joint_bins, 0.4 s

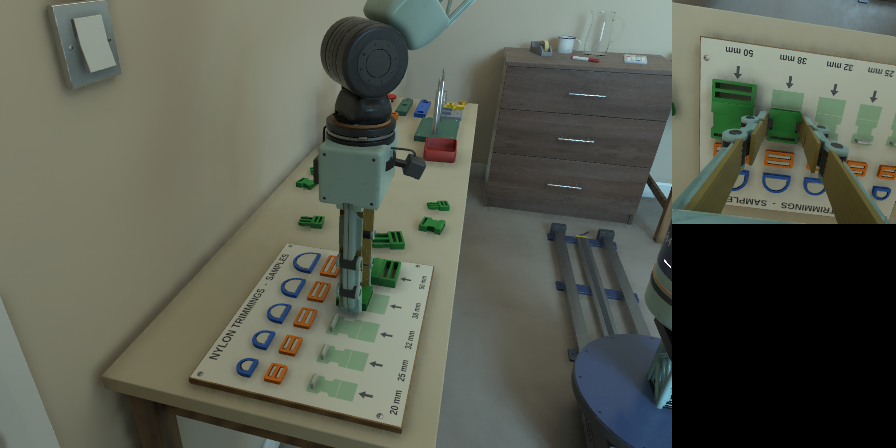R joints -37 48 82 0 49 37, 749 544 36, 0 0 -100, -1 100 0, 51. Torso joints 20. Camera 605 1148 484, 24 -84 -48, -96 -28 1

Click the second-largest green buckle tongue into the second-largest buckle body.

128 126 128 128 130 128 89 128
